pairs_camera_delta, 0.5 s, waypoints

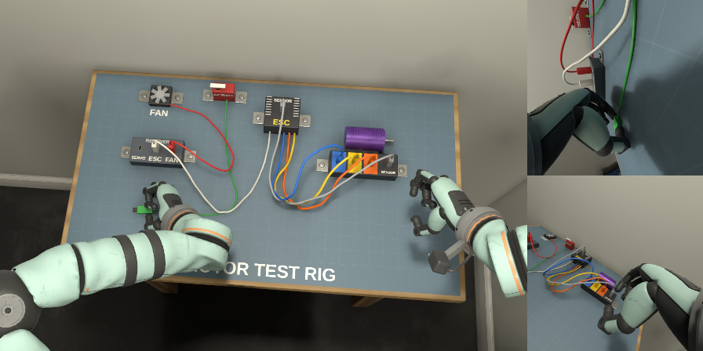R 220 47 846, -39 24 89, -1 -97 25, 16, tips 14 19 91, 14 59 92, 5 36 62. L -209 61 1009, -70 27 66, 6 95 -32, 7, tips 14 -24 91, 15 -52 92, 6 -36 62. Base. Camera 979, -1 -31 -95

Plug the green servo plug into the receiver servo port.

R: position x=+0 y=+0 z=+0 grip=+1 thumb thumb_x=+0 thumb_y=+0 thumb_z=+0 index index_x=+0 index_y=+0 index_z=+0 middle middle_x=+0 middle_y=+0 middle_z=+0 | L: position x=+0 y=+0 z=+1 grip=-7 thumb thumb_x=+0 thumb_y=-6 thumb_z=-3 index index_x=+1 index_y=+9 index_z=-3 middle middle_x=+0 middle_y=+0 middle_z=-2 | base forward=+0 left=+0 turn_left=+0.0
